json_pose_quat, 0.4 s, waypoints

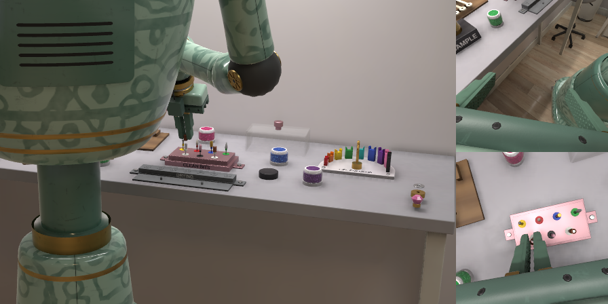R 432 -268 73, 32 -18 -93, -49 -87 0, 7. L 334 148 60, 9 -77 -63, -98 5 -20, 110. Base. Camera -1159 29 554, 92 -23 -31, -24 -97 2
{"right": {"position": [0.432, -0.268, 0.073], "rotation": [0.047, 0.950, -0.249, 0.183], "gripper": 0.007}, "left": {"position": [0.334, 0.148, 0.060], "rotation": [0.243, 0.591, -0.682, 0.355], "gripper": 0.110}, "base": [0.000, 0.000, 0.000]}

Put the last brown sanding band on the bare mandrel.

{"right": {"position": [0.432, -0.269, 0.065], "rotation": [0.044, 0.950, -0.249, 0.183], "gripper": 0.000}, "left": {"position": [0.334, 0.148, 0.061]}, "base": [0.000, 0.000, 0.001]}
